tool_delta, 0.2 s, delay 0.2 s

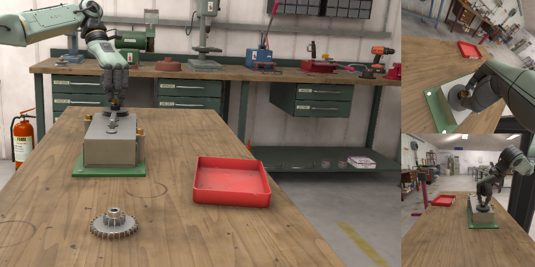R -238 224 1173, 0 100 0, 66 0 -75, 13, tips 19 34 149, 20 79 150, 8 52 90, -13 48 80. Base. Camera 364, 1 26 96, 100 -6 0

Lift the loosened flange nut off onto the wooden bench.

R501500500501499494490t500507500i501491500m500500500r500500499 B500500500
